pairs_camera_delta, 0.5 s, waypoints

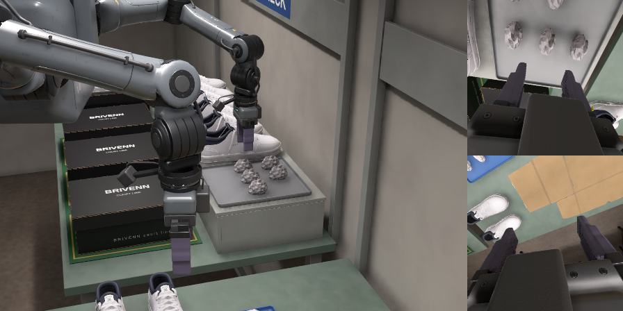R -85 158 1025, 0 91 41, 3 41 -91, 94. L 34 -39 1838, 0 91 42, 27 40 -88, 56. Base. Camera 1004, 0 -91 -42

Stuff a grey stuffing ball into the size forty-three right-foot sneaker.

R: position x=+0 y=+0 z=+0 rotation rx=+0.1 ry=+0.0 rz=+0.0 | L: position x=+35 y=+73 z=-41 rotation rx=+0.0 ry=-0.1 rz=-0.1 | base forward=+0 left=+0 turn_left=+0.0
